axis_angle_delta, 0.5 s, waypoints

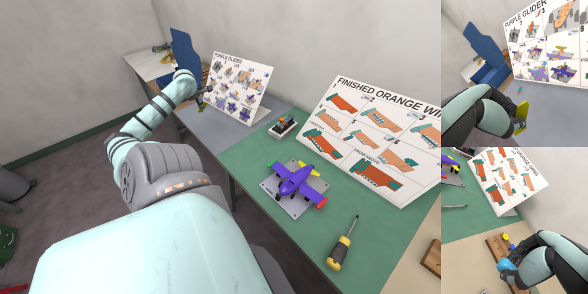R 473 -184 962, 0 0 -100, 87 50 0, 13, tips 14 26 104, 18 51 105, 3 52 105. L 223 707 965, 18 -2 -98, -17 -98 -1, 0, tips 13 -33 103, 18 -42 105, 4 -43 104. Base. Head 66 46. Camera 79 75 1385, 21 64 -74, 91 -41 -10

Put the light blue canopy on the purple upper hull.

right position: 0.0 0.0 0.0; rotation: -0.15 0.63 0.76 0.6; gripper: 0.0; thumb: 0.1 1.5 -0.5; index: -0.1 -1.2 -0.5; middle: 0.0 -0.4 -0.2
left position: 0.0 0.0 0.0; rotation: -0.88 -0.02 0.47 0.2; thumb: 0.5 -3.5 -2.3; index: -0.4 3.1 -2.4; middle: 0.0 1.4 -0.9
base: 3.5 -15.7 1.1
head: -0.1 0.0
